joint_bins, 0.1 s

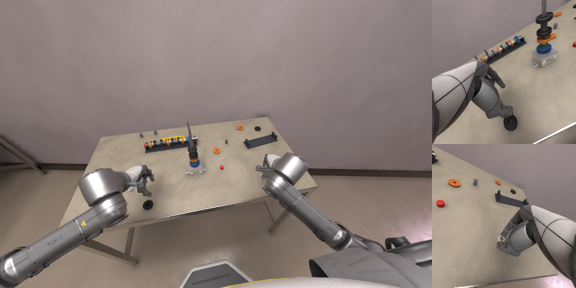R joints 0 35 -24 136 3 -94 61, 473 -299 816, 4 8 -100, 92 -38 0, 3, tips 16 37 134, 17 65 135, 7 47 73, -11 44 65. L joints 18 51 -45 139 19 -82 71, 485 186 843, -3 -18 -98, -100 2 3, 31, tips 13 -18 134, 16 -84 135, 7 -47 80, -11 -44 71. Torso joints 703. Base. Camera 132 -15 1403, 69 -13 -72, -19 -98 0

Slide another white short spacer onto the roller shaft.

139 129 126 130 139 124 121 1 128 128 128 128 128 128 128 128 128 128 128 128 117 128 127 130 113 124 135 78 128 128 128 128 128 128 128 128 128 128 128 128 128 128 128 128
